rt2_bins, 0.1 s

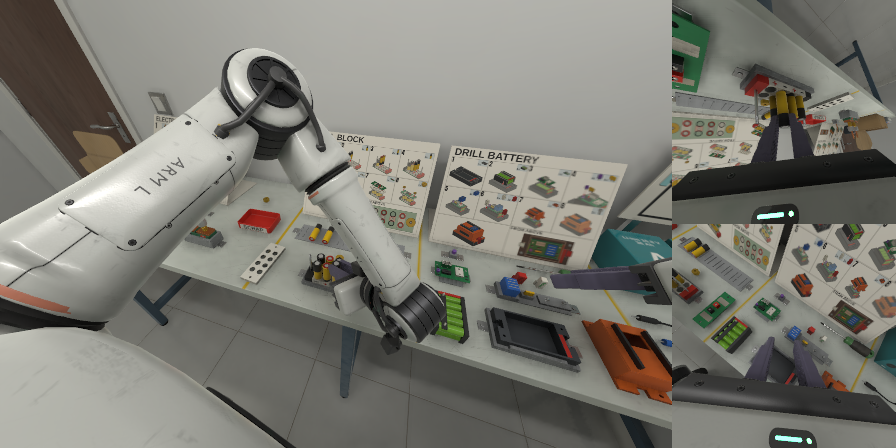R 557 -226 182, 45 36 -82, 63 -77 0, 36. L 454 190 92, 48 66 -57, -81 58 -1, 20. Base. Head 27 40. Camera 146 39 516, 68 35 -64, 46 -89 0

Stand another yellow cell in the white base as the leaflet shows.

0 128 128 128 128 128 128 184 128 128 123 128 128 128 255 128 128 128 128 128
